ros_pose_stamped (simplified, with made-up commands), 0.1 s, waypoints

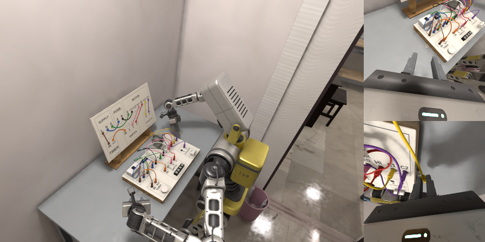R 441 -231 907, -47 3 -88, 35 -91 -22, 11. L 309 398 1018, 48 -58 -66, -77 -64 0, 36. Base. Camera -45 828 1960, 31 -71 -63, -86 -49 12
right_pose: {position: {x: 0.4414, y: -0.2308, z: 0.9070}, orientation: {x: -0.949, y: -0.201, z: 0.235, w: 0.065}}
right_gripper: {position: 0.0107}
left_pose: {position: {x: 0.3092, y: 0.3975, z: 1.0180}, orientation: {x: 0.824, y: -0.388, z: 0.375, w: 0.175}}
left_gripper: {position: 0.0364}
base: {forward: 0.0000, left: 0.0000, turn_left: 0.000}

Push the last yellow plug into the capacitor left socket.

right_pose: {position: {x: 0.4415, y: -0.2311, z: 0.9284}, orientation: {x: -0.950, y: -0.201, z: 0.234, w: 0.058}}
right_gripper: {position: 0.0004}
left_pose: {position: {x: 0.3088, y: 0.3979, z: 1.0179}, orientation: {x: 0.826, y: -0.385, z: 0.374, w: 0.175}}
base: {forward: -0.0004, left: 0.0000, turn_left: 0.000}
